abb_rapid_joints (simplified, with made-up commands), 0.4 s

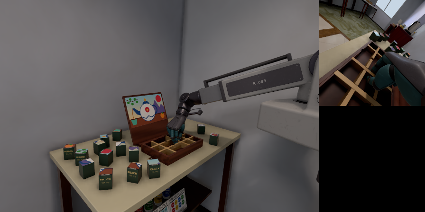R joints -26 69 91 40 -78 -103, 448 328 20, -6 0 -100, -48 88 3, 2, tips 14 39 122, 18 57 121, 8 56 122, -8 29 64, -17 31 57. Torso joints 690. Base. Camera -277 740 390, 90 -38 -22, -38 -92 4
MoveAbsJ [-26.2,69.1,90.6,40.0,-77.7,-103.1], v10, fine, tool0;
g_MoveTo 2.3;
Set_thumb [14.3,39.3,121.6];
Set_index [18.5,57.1,121.5];
Set_middle [7.5,56.0,122.4];
Set_ring [-7.6,29.2,64.2];
Set_little [-16.9,30.5,56.7];
Set_torso [689.8];
Set_base [0.0,0.0,0.0];

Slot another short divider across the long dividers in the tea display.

MoveAbsJ [-26.2,68.8,92.6,39.9,-77.5,-103.3], v20, fine, tool0;
g_MoveTo 3.8;
Set_thumb [14.3,38.4,121.6];
Set_index [17.7,58.2,121.5];
Set_middle [7.1,57.1,122.5];
Set_ring [-7.0,28.8,64.3];
Set_little [-16.6,30.9,57.7];
Set_base [-0.1,-0.1,0.0];
